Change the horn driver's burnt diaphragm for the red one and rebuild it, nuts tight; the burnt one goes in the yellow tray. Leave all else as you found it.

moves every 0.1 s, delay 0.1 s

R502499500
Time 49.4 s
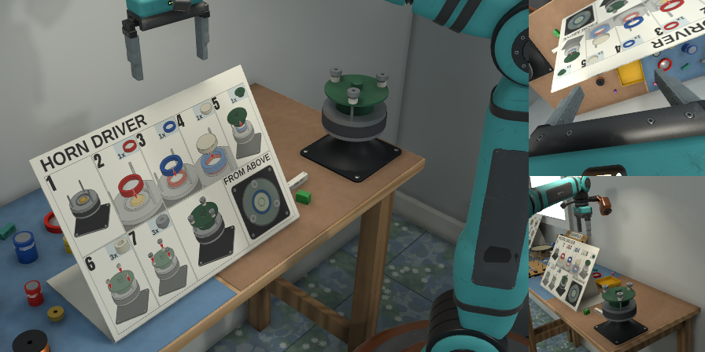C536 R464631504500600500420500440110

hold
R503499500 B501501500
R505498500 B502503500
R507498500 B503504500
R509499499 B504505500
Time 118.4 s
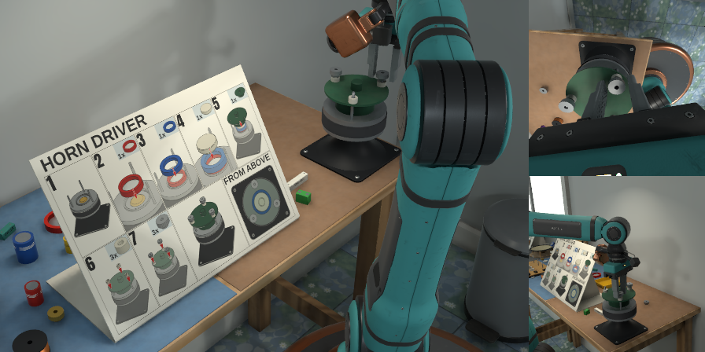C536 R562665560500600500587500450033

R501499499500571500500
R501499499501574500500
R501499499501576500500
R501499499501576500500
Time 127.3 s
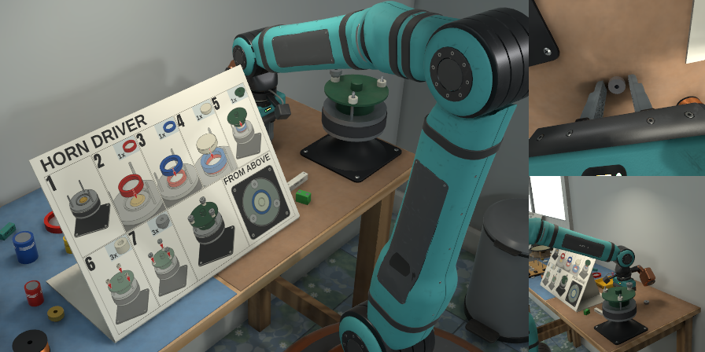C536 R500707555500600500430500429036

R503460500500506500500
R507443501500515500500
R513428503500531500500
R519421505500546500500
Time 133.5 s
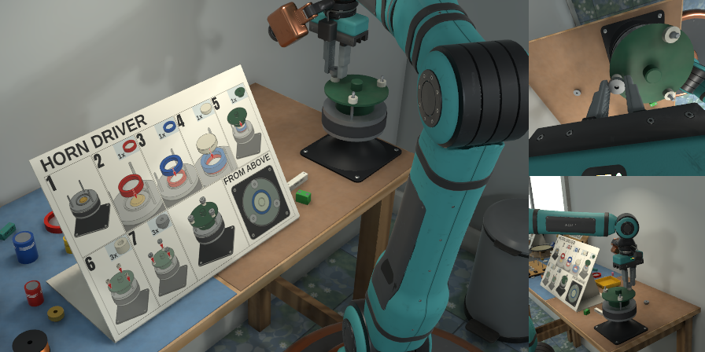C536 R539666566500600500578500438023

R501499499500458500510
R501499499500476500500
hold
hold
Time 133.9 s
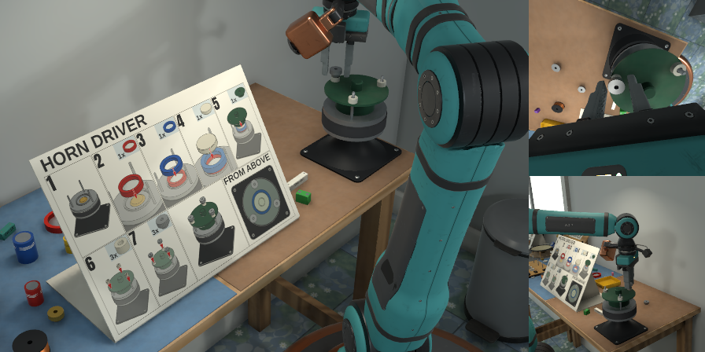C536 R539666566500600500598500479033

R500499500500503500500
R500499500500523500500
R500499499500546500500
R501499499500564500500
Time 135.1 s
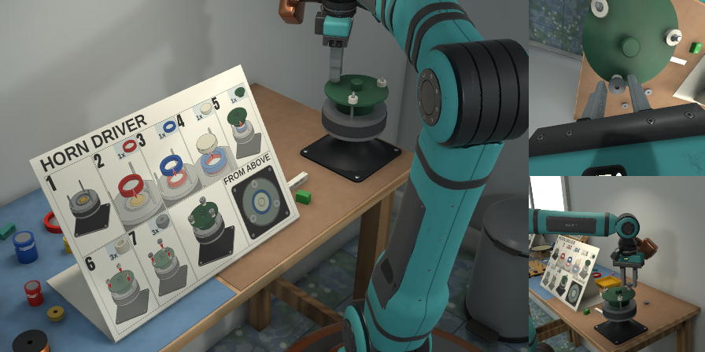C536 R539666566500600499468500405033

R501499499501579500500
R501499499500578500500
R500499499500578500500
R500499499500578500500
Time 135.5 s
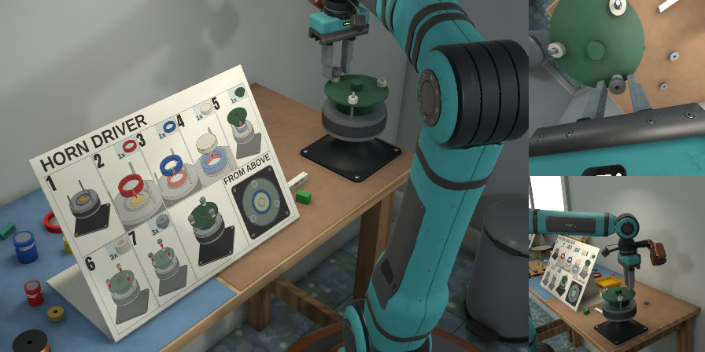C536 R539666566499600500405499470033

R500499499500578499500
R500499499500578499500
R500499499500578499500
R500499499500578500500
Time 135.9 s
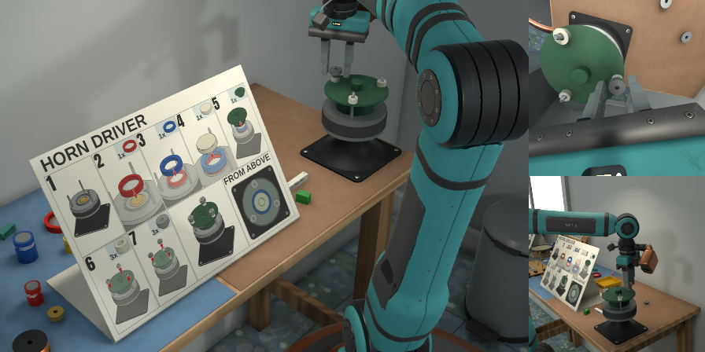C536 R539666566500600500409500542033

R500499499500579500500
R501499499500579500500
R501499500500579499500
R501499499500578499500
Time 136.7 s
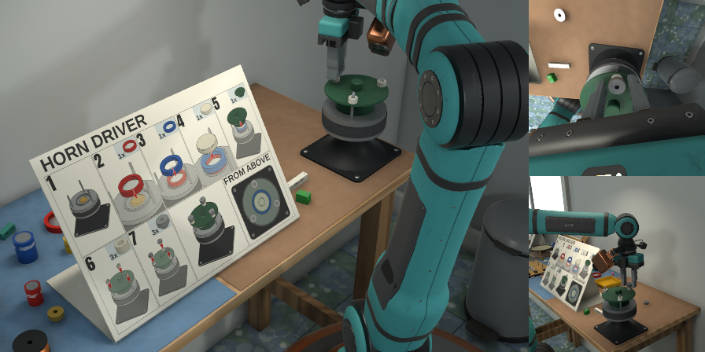C536 R539666566500600500559500581033

R500499500500543500500
R501499499500524500500
hold
hold
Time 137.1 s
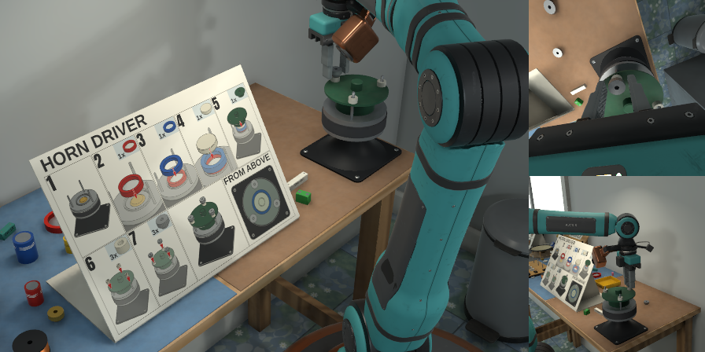C536 R539666566501600500584499554033

R500499499500501501479
hold
hold
hold
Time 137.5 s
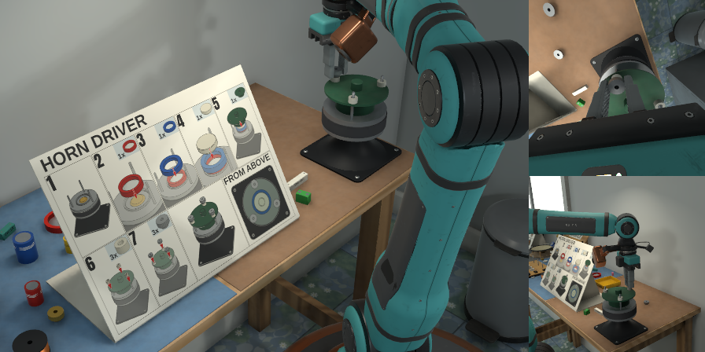C536 R539666566500600500585500552024

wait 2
R500499499500477500500
R500499499500453500500
R500499499500434500500
R500499499500426500500
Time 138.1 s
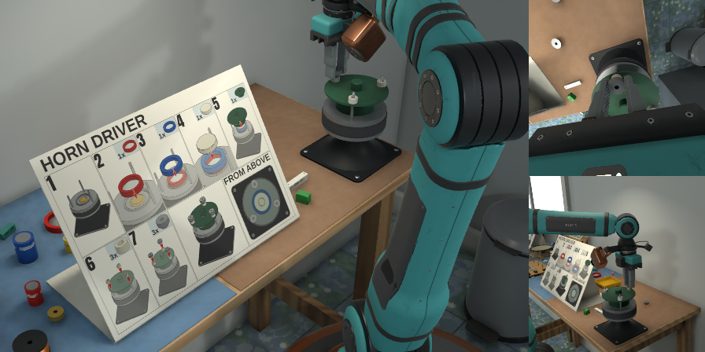C536 R539666566500600500561500579024

R500499499500423500500
R500499499500422500500
R500499499500422500500
R500499499499422500500
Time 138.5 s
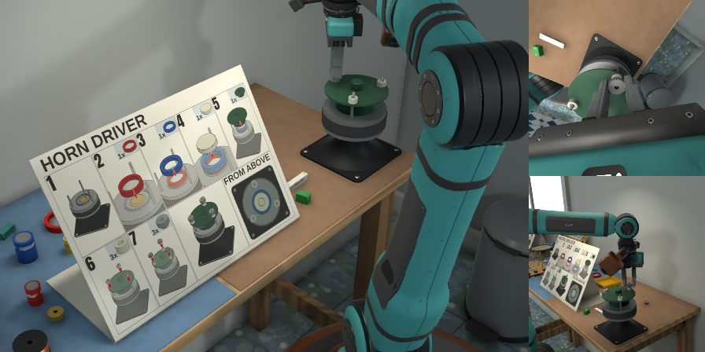C536 R539666566500600500494500600024

R500499499499422500500
R500499499499421500500
R500499499500421500500
R500499499500421500500
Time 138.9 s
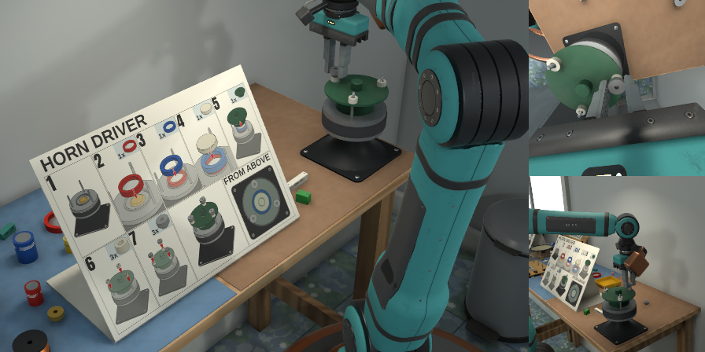C536 R539666566500600500422500562024

R500499499500422500500
R501499499500422500500
R501499499500422500500
R501499499500422500500
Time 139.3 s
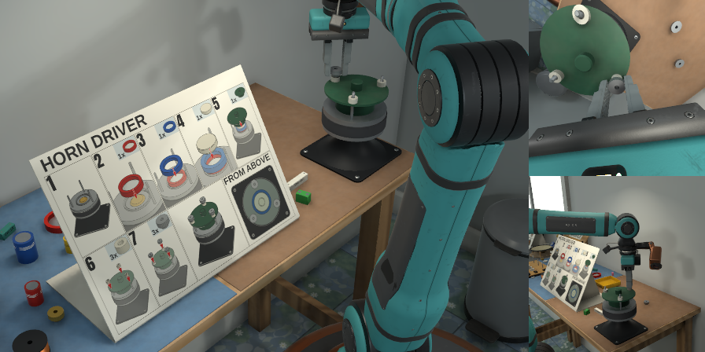C536 R539666566500600500401500483024

R501499499500421500500
R501499499500421500500
R501499499500421500500
R501499499500422500500
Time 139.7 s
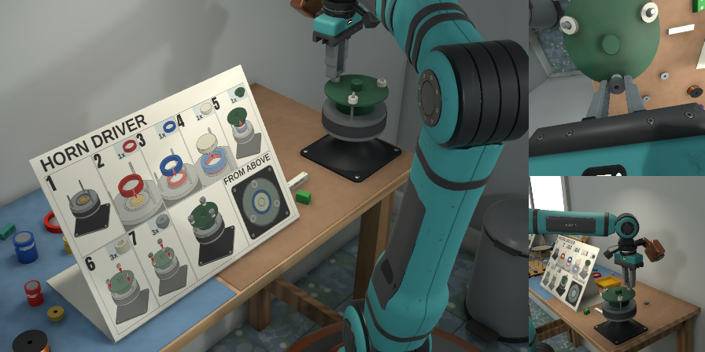C536 R539666566500600500447500415024

R501499499500422500500
R501499499500422500500
R501499499500422499500
R501499499500422499500
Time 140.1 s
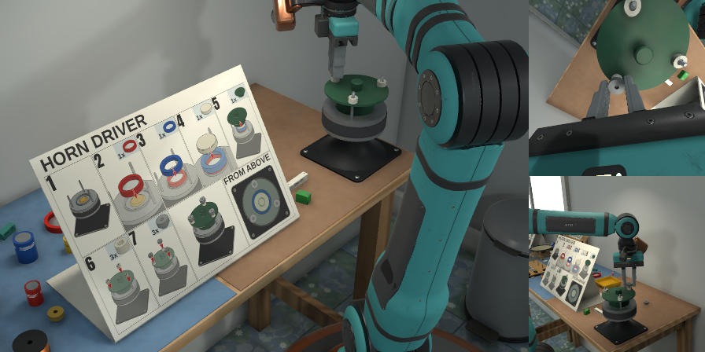C536 R539666566500600500537500407024

R501499499500422499500
R501499499499424500500
R501499499499439500500
R501499499499457500510
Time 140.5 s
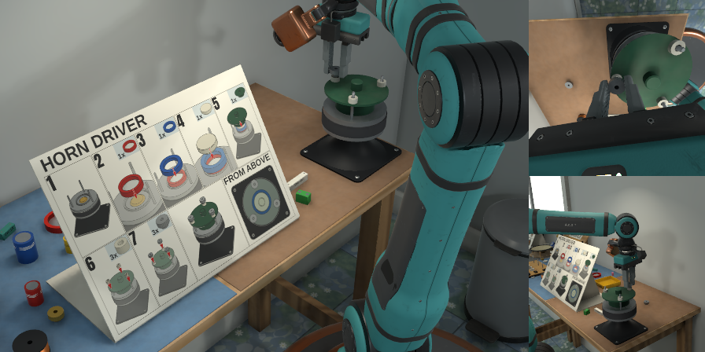C536 R539666566500600500589500454024

R501499499500476499500
hold
hold
R500499499500503500500
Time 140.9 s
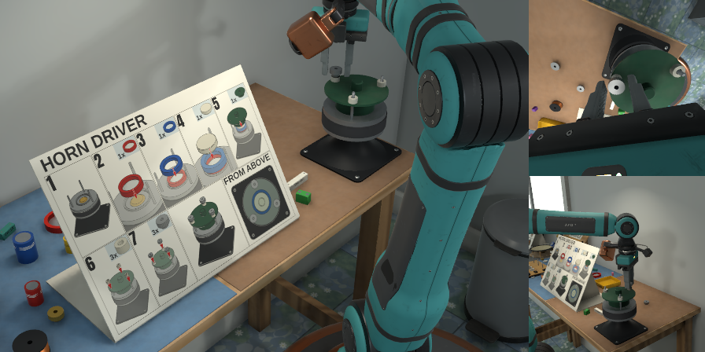C536 R539666566500600500598500481034

R500499500500523500500
R500499500500546500500
R501499499500564500500
R501499499500573500500
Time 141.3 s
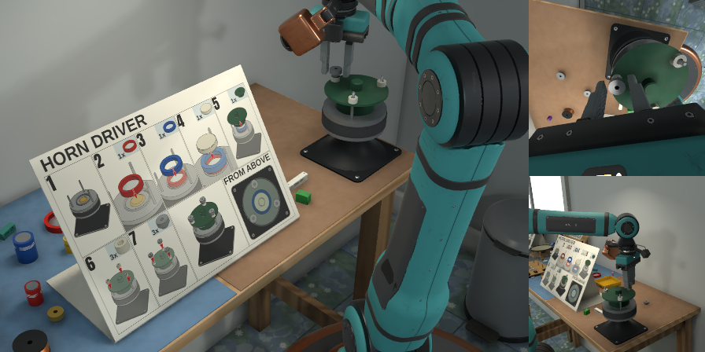C536 R539666566501600500585499448034

R501499499500577500500
R500499499501578500500
R500499499501579500500
R500499498501578500500
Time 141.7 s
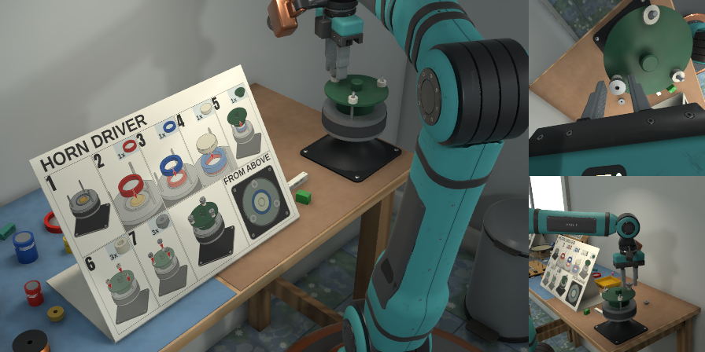C536 R539666566501600499530499405034

R501499499501578500500
R501499499501578500500
R500499499501578500500
R500499499501579500500
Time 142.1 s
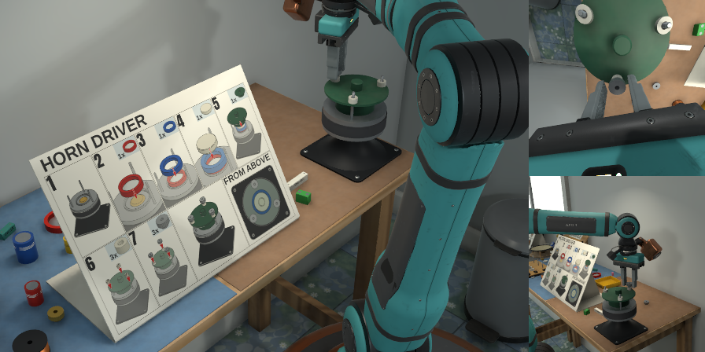C536 R539666566500600499449499414034

R500499499501579500500
R500499499501579500500
R500499499501578500500
R500499499500578500500
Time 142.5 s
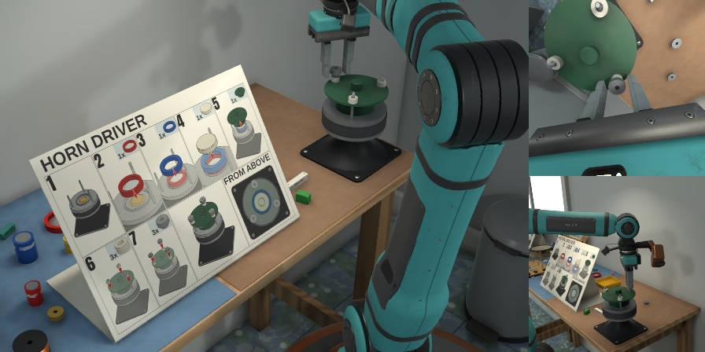C536 R539666566500600500402500481034

R500499499500578500500
R501499499500578500500
R501499499500578499500
R501499499500578499500
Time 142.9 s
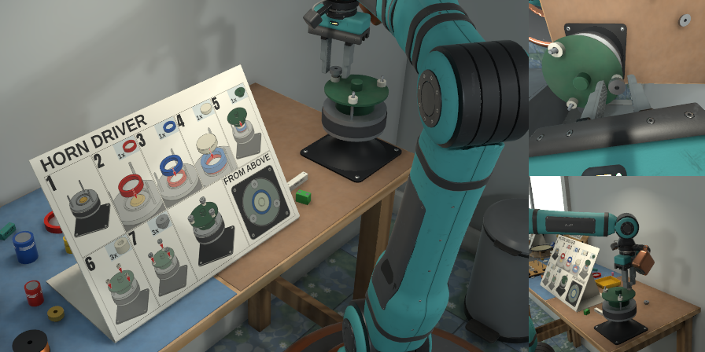C536 R539666566499600500420499560034

R500499500500578500500
R500499500500579500500
R500499499500579500500
R500499499500579500500
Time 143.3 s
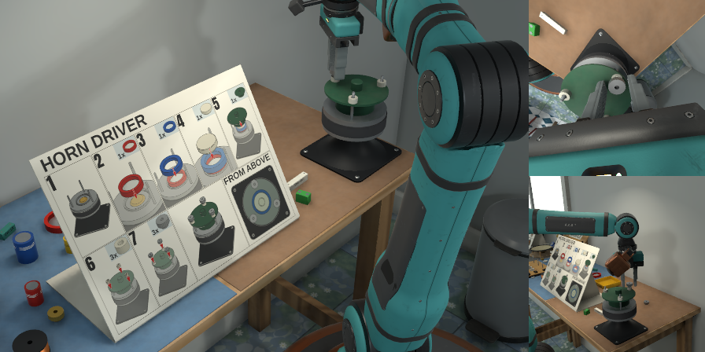C536 R539666566500600501490499600034

R500499499500578500500
R501499499500575500500
R501499499500560500500
R501499499500543500500
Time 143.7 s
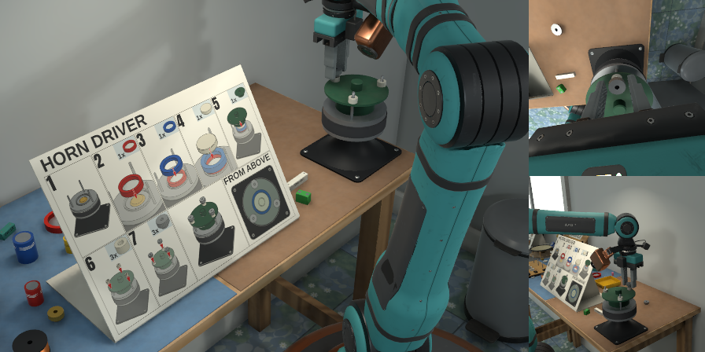C536 R539666566500600500566499575034

R500499499500524501500
hold
hold
R501499499500501500479
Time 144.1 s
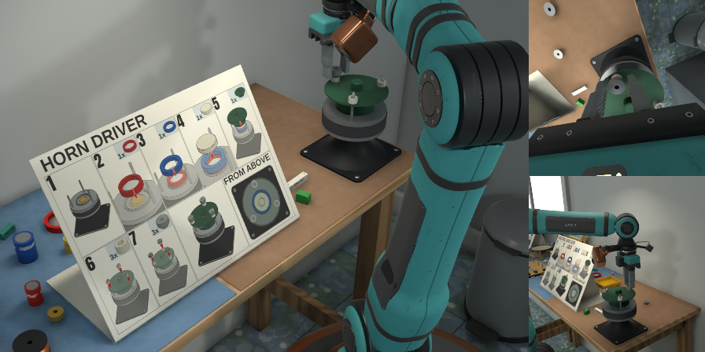C536 R539666566500600500585500553034

hold
hold
hold
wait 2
R500499500500477500500
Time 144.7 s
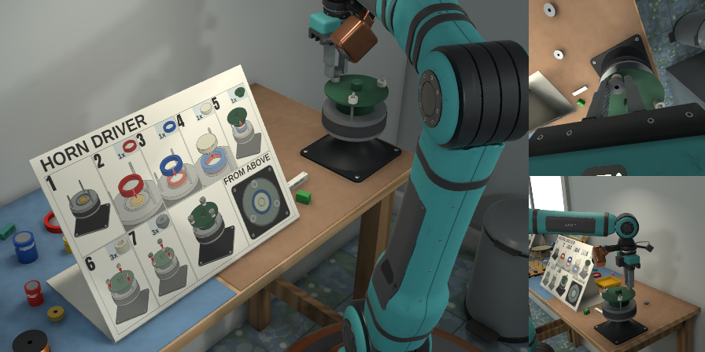C536 R539666566500600500585500553024

R500499500500453500500
R500499499500434500500
R500499499500426500500
R500499499500423500500
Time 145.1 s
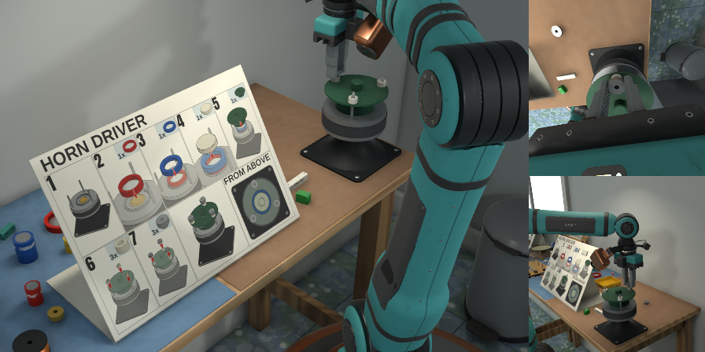C536 R539666566500600500553500585024

R500499499500422500500
R500499499500422500500
R500499499500422500500
R500499499500422500500
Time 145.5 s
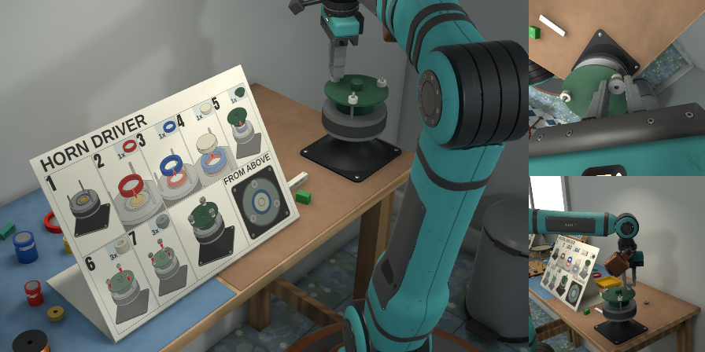C536 R539666566500600500473500596024

R500499499500421500500
R500499499500421500500
R500499499500421499500
R500499499500422499500
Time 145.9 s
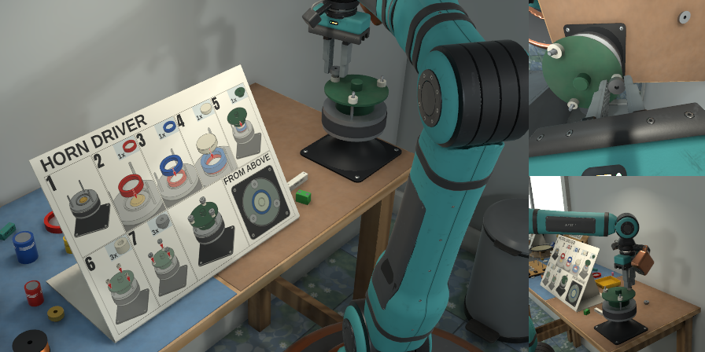C536 R539666566499600500406499535024

R501499499500422499500
R501499499500422500500
R501499499500422500500
R501499499500421500500
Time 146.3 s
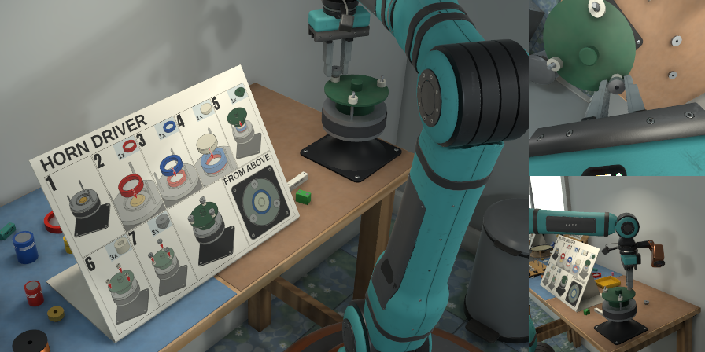C536 R539666566500600500407500463024

R501499499500421500500
R501499499500421500500
R501499499500422500500
R501499499500422500500
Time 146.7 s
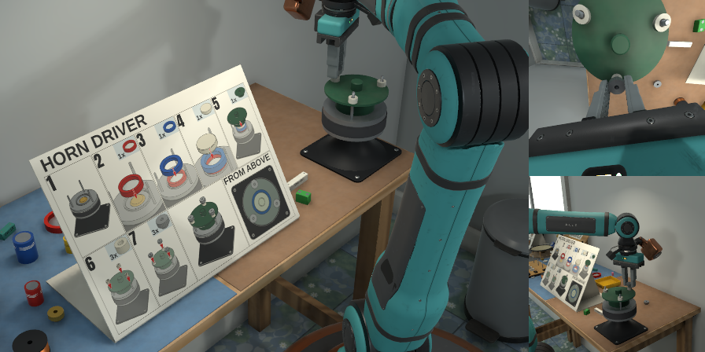C536 R539666566500600500465500406024

R501499499500422500500
R501499499500422500500
R501499499500422500500
R501499499500421500500
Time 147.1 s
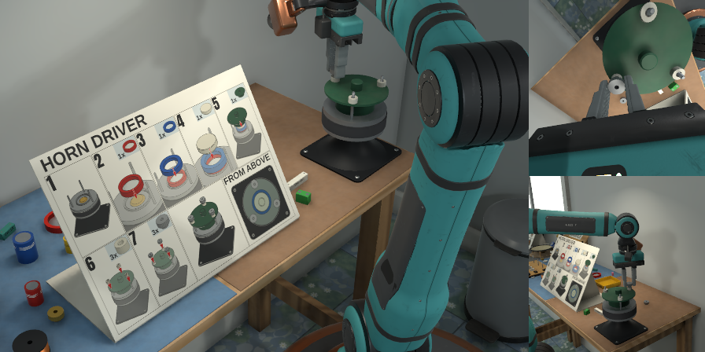C536 R539666566500600500546500411024

R501499499500424499500
R501499499500439499500
R501499499500458499510
R501499500500476500500
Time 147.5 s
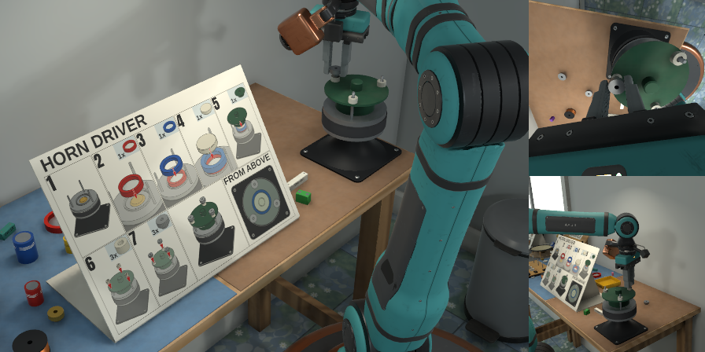C536 R539666566500600500596500472034

R501499500500492500500
R500499500500519500500
R500499499500545500500
R500499499500564500500
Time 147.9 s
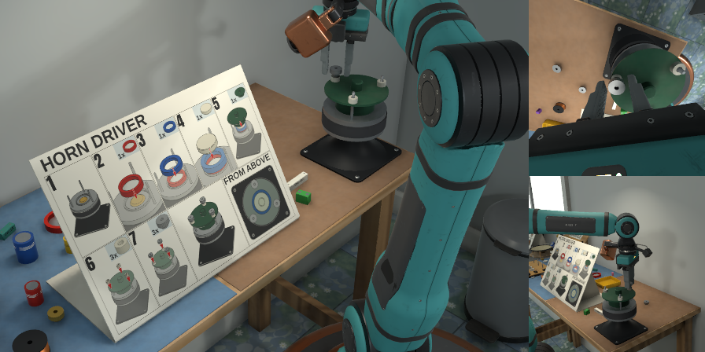C536 R539666566500600500596500471034

R501499499500574500500
R501499499500577500500
R501499499500578500500
R500499499501578500500
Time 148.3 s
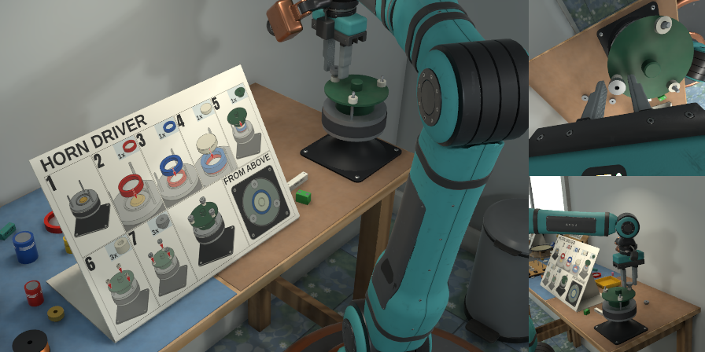C536 R539666566500600500549499413034

R500499499501578500500
R500499498501578500500
R500499498501578500500
R501499499501579500500
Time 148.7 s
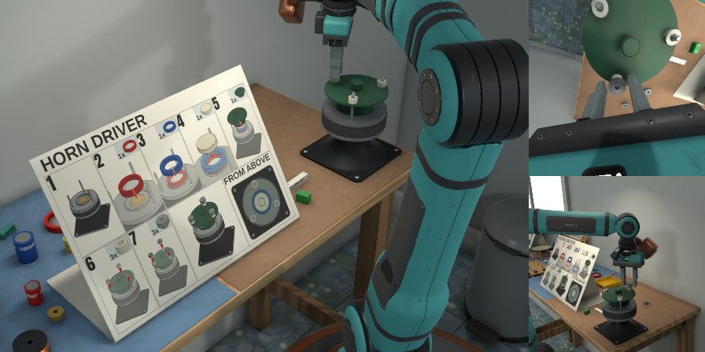C536 R539666566500600500468500405034

R501499499501579500500
R500499499500579500500
R500499499500578500500
R500499499500578500500
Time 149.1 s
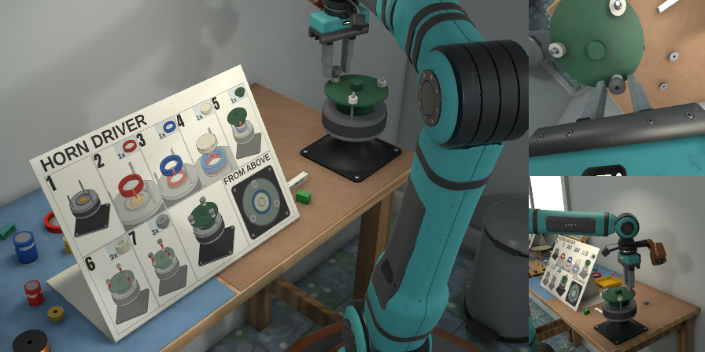C536 R539666566500600500408499461034

R500499499500578499500
R500499499500578499500
R500499499500578499500
R501499500501578500500
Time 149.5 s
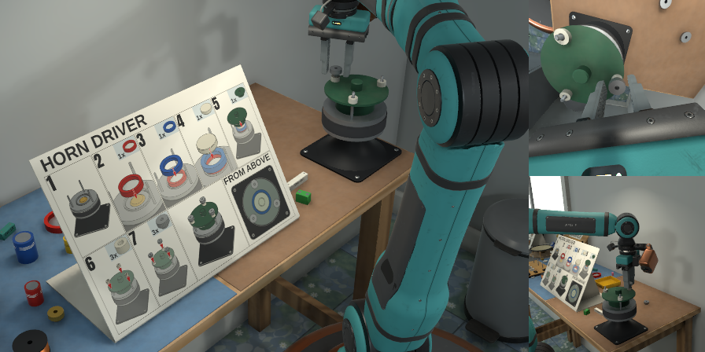C536 R539666566500600500414500551034

R501499500501578500500
R501499499500579500500
R500499499500579500500
R500499499500579500500
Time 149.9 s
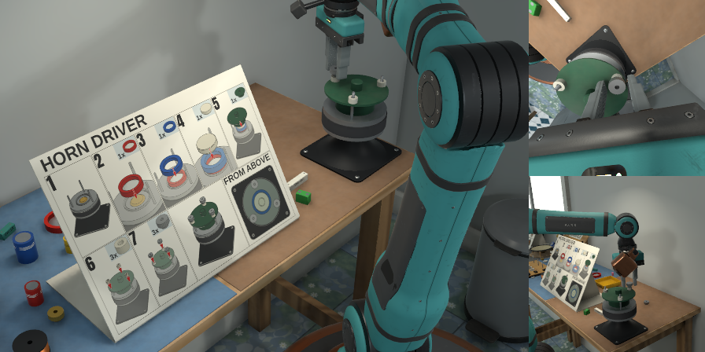C536 R539666566500600501470499595034

R500499499500578500500
R500499499500578500500
R500499499500575500500
R501499500500561500500
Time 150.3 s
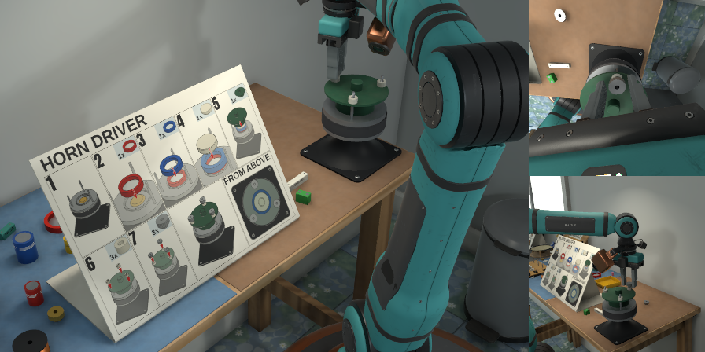C536 R539666566500600501551499586034

R501499500500543500500
R501499499500524501500
hold
hold
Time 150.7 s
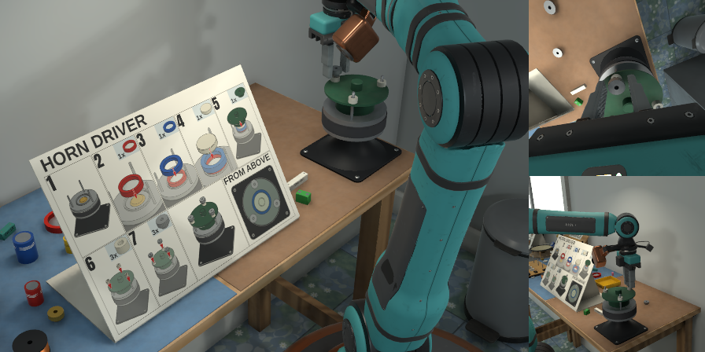C536 R539666566500600500584499554034

R500499499500501500479
hold
hold
hold
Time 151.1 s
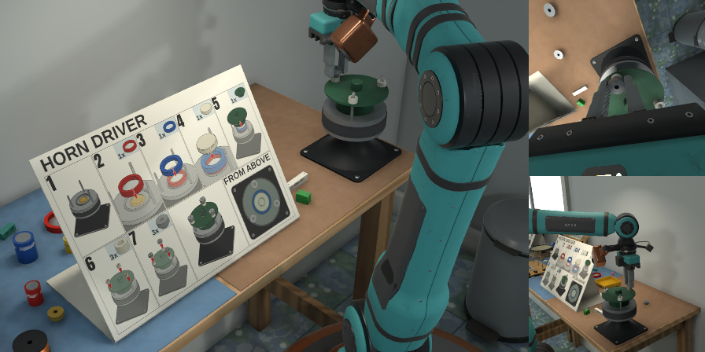C536 R539666566500600500585500552023

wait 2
R500499500500477500500
R500499500500453500500
R500499500500434500500
R500499500500425500500
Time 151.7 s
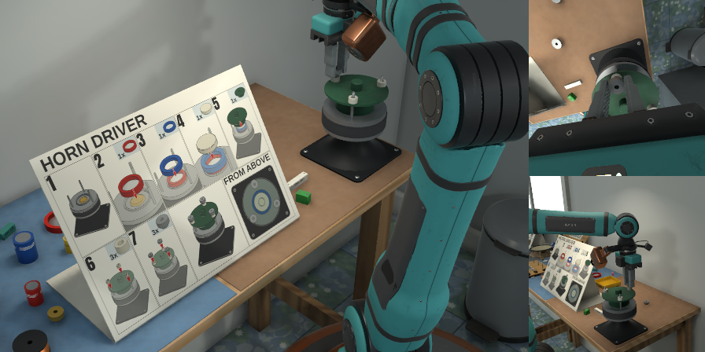C536 R539666566500600500569500573023

R500499499499423500500
R500499499499421500500
R500499499500421500500
R500499499500421500500
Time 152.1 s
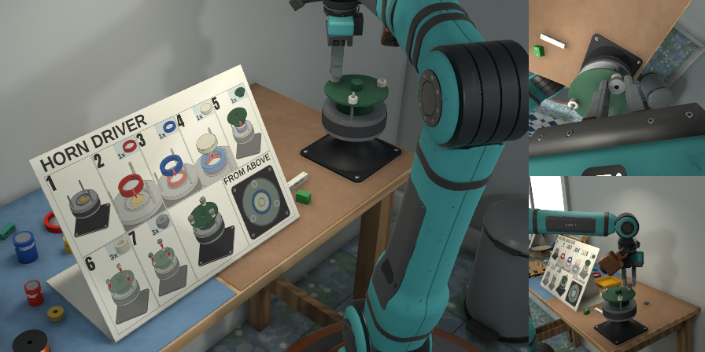C536 R539666566500600500484500599023

R500499499500421500500
R500499499500421500500
R500499499500421500500
R500499499500422500500
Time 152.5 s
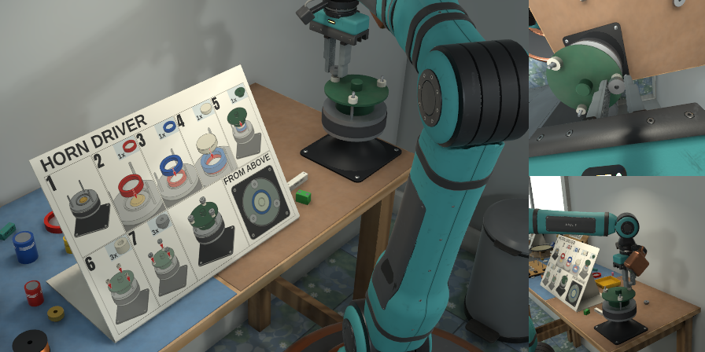C536 R539666566500600500415500553023

R500499498500422500500
R500499498500422500500
R501499498500421500500
R501499498500421500500
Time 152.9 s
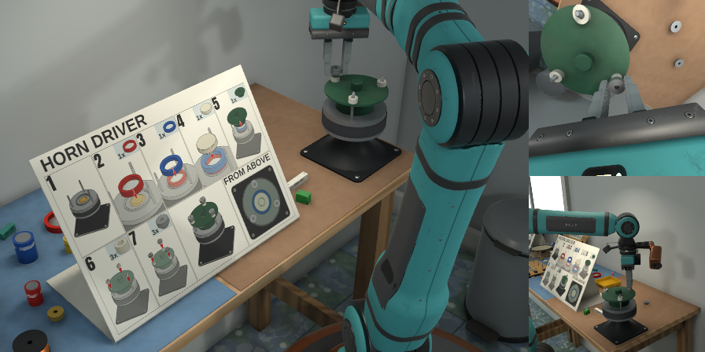C536 R539666566500600500401500484023

R501499498500421500500
R501499498500422500500
R501499499500422500500
R501499499500422500500
